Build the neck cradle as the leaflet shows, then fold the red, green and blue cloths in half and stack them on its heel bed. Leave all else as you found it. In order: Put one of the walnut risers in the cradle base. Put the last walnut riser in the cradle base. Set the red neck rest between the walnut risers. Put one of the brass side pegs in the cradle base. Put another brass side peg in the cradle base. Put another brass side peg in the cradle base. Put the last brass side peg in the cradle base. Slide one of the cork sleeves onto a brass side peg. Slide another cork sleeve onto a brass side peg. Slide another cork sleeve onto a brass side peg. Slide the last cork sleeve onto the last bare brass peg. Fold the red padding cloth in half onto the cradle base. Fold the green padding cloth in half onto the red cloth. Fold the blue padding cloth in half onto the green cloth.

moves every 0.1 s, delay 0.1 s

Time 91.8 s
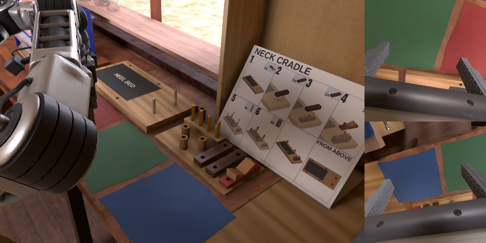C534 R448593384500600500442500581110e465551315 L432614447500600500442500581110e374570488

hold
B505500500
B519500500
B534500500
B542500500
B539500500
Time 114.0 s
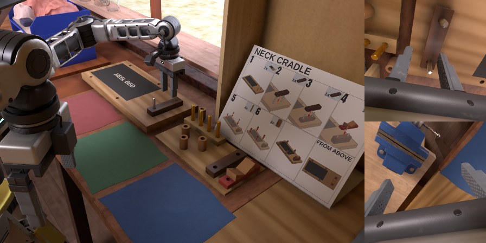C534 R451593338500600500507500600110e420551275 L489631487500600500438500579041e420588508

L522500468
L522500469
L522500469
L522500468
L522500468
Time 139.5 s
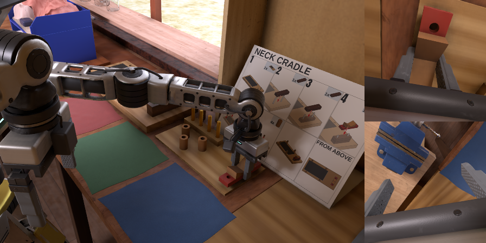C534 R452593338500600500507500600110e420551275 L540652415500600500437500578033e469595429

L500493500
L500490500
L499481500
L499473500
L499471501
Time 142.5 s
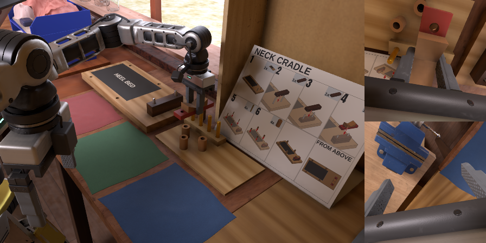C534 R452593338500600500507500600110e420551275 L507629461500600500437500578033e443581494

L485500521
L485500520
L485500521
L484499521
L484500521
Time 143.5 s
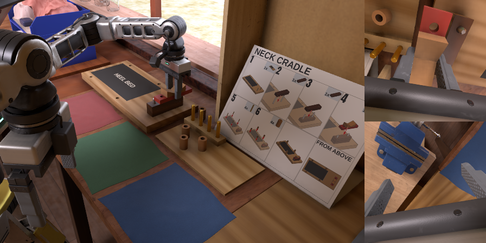C534 R452593338500600500507500600110e420551275 L492629482500600500437500578033e425585506

L486501520
L487503517
L489506514
L494509508
L498509502
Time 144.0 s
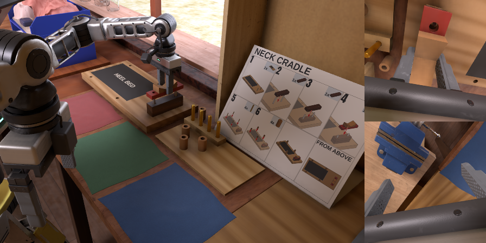C534 R451593338500600500507500600110e420551275 L485632492500600500437500578033e416588509

L500505499500501500500
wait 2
L500500500
L501501500
L501502500
L501503500
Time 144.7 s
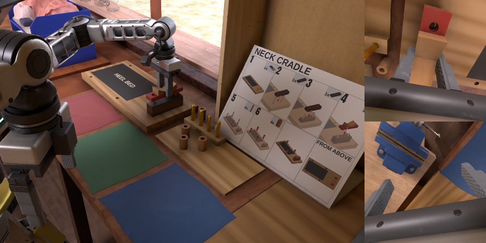C534 R452593338500600500507500600110e420551275 L485633492500600500438500578033e416588509

L500504501
L500505500
L500506500
L500506500
L500506500
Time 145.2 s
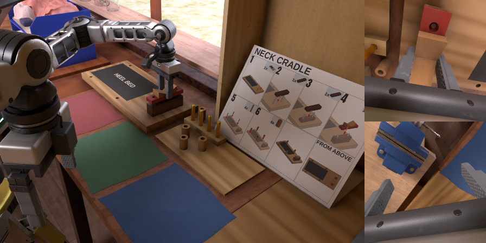C534 R452593338500600500507500600110e420551275 L485636492500600500438500578033e416589509

L500505500
L500504500
L500503500
L500502500
hold
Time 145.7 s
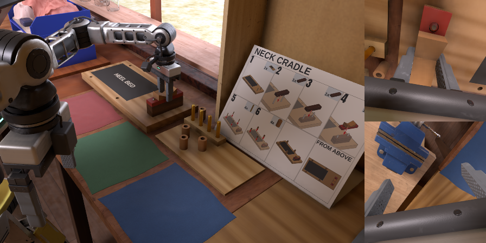C534 R452593338500600500507500600110e420551275 L485638492500600500438500578033e416589509

hold
L500500500500500500500
hold
hold
hold
L500500500500500500511
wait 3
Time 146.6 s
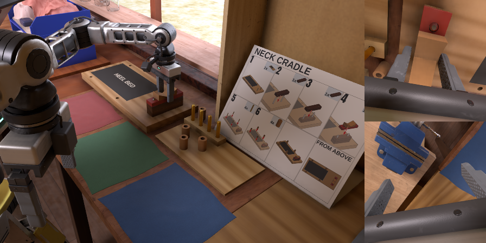C534 R452593338500600500507500600110e420551275 L485638492500600500438500578044e416589509

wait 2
L500496500
L500490500
L500483500
L501478499500500499497
L508477496501500498500
L516480492503500497495
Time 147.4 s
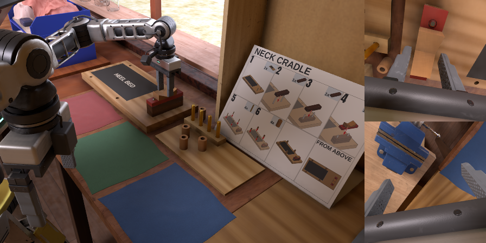C534 R452593338500600500507500600110e420551275 L486630491501600500438501578041e417587509

L523489488505499495500
L527497485505499494496
L528502484505500493500
L529502484506500493495
L529502484506500493500
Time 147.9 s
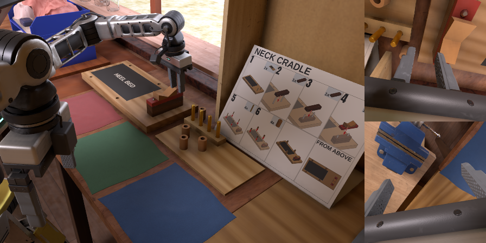C534 R452593338500600500507500600110e420551275 L499626484511599509438500578027e428584504

L528504485506500493500
L521511489504500494500e512497493
L513517493502500497500
L506517497
L501514499500500499500
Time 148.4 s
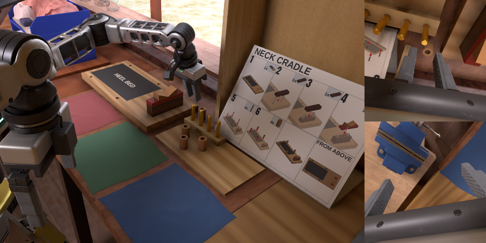C534 R452593338500600500507500600110e420550275 L510632478520597516437500578027e434584501

L499507500
hold
L500500500
hold
hold
L500502500
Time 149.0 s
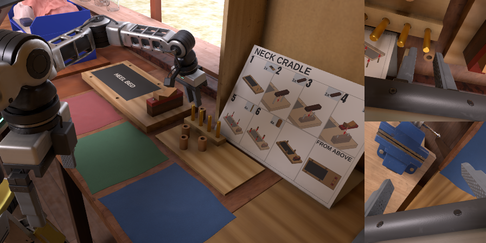C534 R452593338500600500507500600110e420551275 L510634478521597516437500578027e434585501

L500506500
L500509500
L500512500
L500514500
L500515499
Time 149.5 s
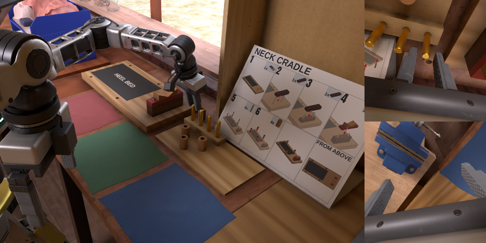C534 R452593338500600500507500600110e420551275 L510639478520597516437500578027e434586501

L500514499
L500512500
L500509500
L500507500
L500504500
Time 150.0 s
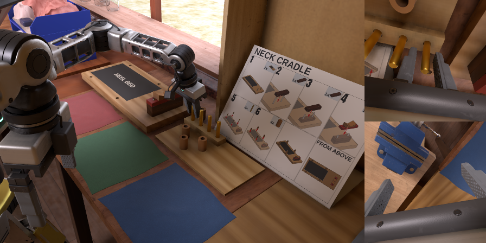C534 R452593338500600500507500600110e420551275 L510645478520597516437500578027e434588501

hold
hold
L500500500500500500472
hold
hold
hold
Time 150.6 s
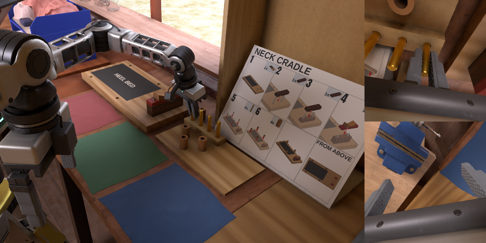C534 R452593338500600500507500600110e420551275 L510646478520597516437500578011e434588501

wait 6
L500499500
hold
L500498500
L500497500
L500496500
L500497500
L500497500
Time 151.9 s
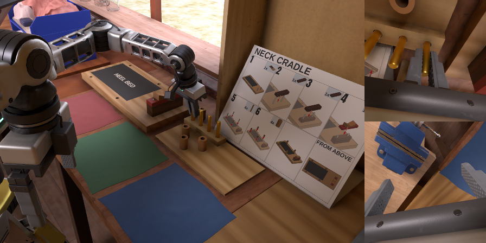C534 R452593338500600500507500600110e420551275 L510644478520597516437500578011e434588501

L500496500
L500495500
L500494500
L500493500
L500491500
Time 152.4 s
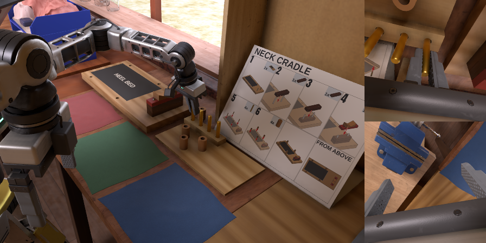C534 R452593338500600500507500600110e420551275 L510642478520597516437500578011e434587501

L500487500
L500482499
L500474499501500501500
L500467500
L500463500
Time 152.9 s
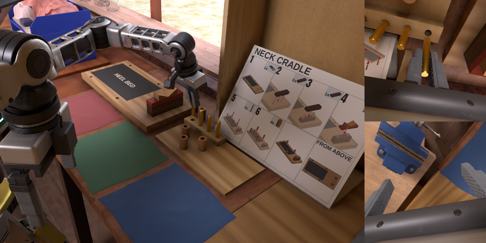C534 R452593338500600500507500600110e420551275 L510632478520597517437500578011e435584500

L499464501
L494469507500499500500
L489476514500497500500e489492505
L484487523500496500500
L481495528500495500500
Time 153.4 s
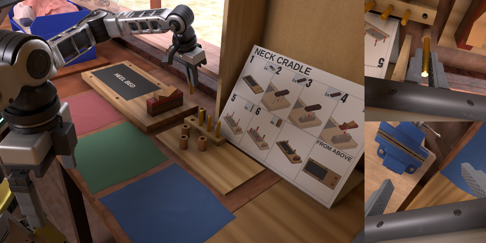C534 R452593338500600500507500600110e420551275 L507616482520597517435500576011e431580502

L479500530500494500500
L479500530500494500500
L479500530500495500500
L479499529500495500500
L478500529500494501500
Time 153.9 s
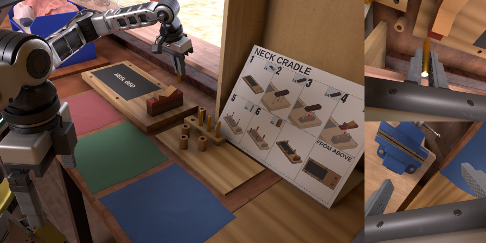C534 R452593338500600500507500600110e420551275 L497616496518597518429500570011e421584507

L478500530501494501500
L479500530501495500500
L479499530500495500500
L479500530500494500500
L480501530500494500500
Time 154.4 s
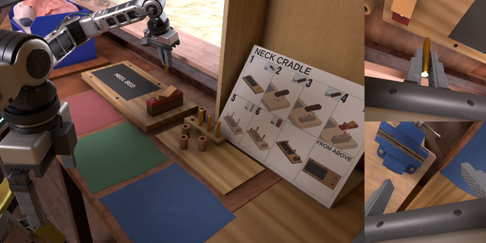C534 R452593338500600500507500600110e420551275 L485615513516597520422500563011e410588511

L480503530500495500500
L481505530500495500500
L481506531501494500500
L482506531501494500500
L482505531500495500500
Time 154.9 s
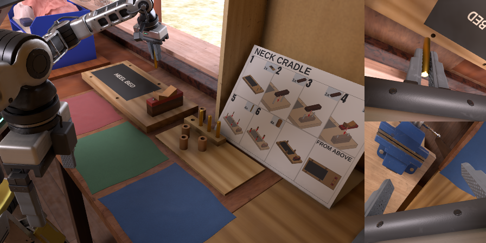C534 R452593338500600500507500600110e420551275 L475617529514597522416500554011e401592512

L481505531500495500500
L481506531500495500500
L482506531500494500500e493506499
L482505530500494500500e494506499
L481505530501495500500e496505500
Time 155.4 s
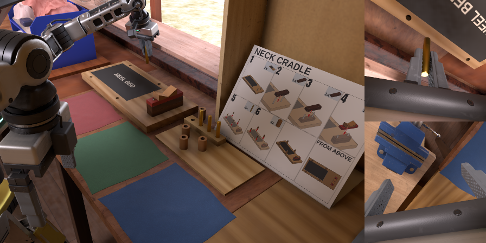C534 R452593338500600500507500600110e420551275 L465621546512597523411500546011e395595512

L481506531501495500500
L482506531500495500500
L482505531500495500500
L481505531501495500500
L481506530501494500500
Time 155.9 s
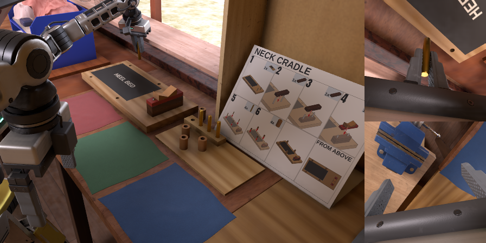C534 R452593338500600500507500600110e420551275 L455624563510597524407500537011e394596512

L482506530501494501500
L483505531501495500500
L483506530500495500500
L485512523500496500500
L491518515501497500500
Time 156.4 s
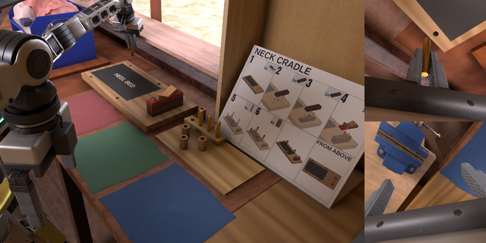C534 R452593338500600500507500600110e420551275 L445627579507597525404500527011e397594512

L495518508
L499515503
L498512501
hold
hold
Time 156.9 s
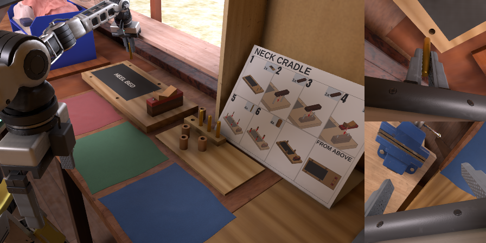C534 R451593338500600500507500600110e420551275 L444633583510597524403504525011e397594512

hold
L496506502
L496501502
L496495502
L496488500
